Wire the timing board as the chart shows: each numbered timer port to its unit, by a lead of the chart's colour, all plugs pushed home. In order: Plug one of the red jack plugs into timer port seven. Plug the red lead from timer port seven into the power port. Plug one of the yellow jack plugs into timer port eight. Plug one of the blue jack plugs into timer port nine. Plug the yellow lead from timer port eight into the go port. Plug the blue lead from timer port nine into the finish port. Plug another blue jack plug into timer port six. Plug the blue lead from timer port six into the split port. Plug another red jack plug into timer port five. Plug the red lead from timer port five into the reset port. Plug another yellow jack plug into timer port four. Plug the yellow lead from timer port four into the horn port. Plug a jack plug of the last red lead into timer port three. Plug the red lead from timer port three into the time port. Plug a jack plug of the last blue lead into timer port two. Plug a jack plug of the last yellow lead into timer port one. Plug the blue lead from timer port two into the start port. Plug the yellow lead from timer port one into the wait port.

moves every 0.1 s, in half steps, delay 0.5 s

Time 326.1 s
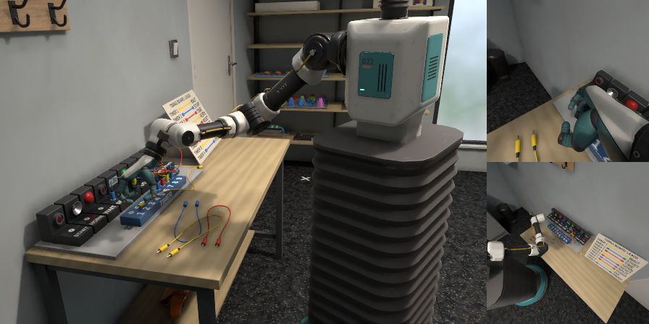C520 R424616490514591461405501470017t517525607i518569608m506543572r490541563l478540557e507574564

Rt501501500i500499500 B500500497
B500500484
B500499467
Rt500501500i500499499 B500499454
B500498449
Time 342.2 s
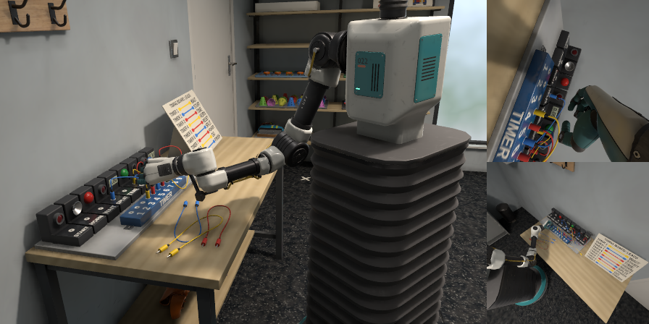C520 R423612533449541575416495446012t517528606i518566608m506544574r490540566l478539559e537597547

hold
R502496499
hold
Rt500499501i499501502
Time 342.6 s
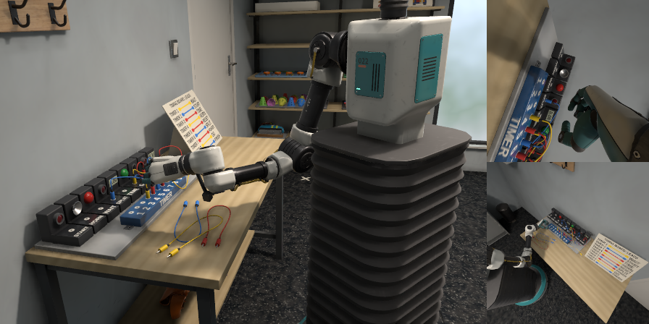C520 R428610526449541576416495446012t517528606i518566608m506544574r490540566l478539559e540598541

Rt501494509i498509511
Rt502480517i497523517
Rt501471516i498532513
Rt499468507i500525504
Rt497478500i501515498
Rt497489498i501506498
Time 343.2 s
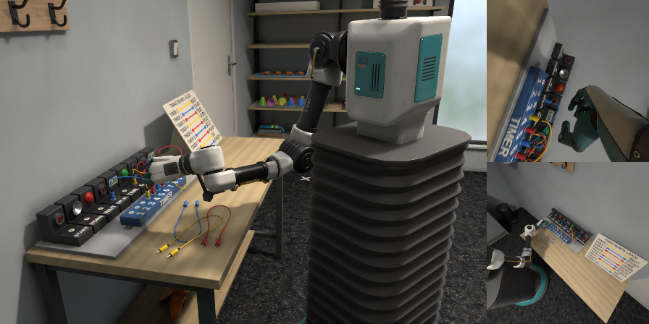C520 R428610526449541576416495446013t517528607i517567610m506544574r490540566l478539559e541598541

hold
hold
hold
hold
